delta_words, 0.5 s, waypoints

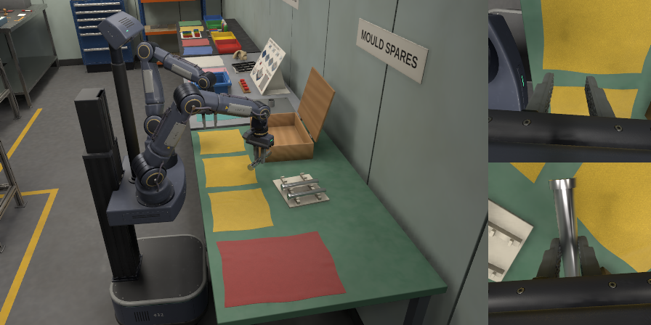R 51 858 1476, 1 100 0, -83 0 56, 21. L -177 816 1728, 0 100 0, 100 0 10, 40. Base. Camera 948, -1 51 86, 100 2 0

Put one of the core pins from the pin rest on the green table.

R left 116 down 20 away 41 ccw 33 close 21 L right 0 B500500500
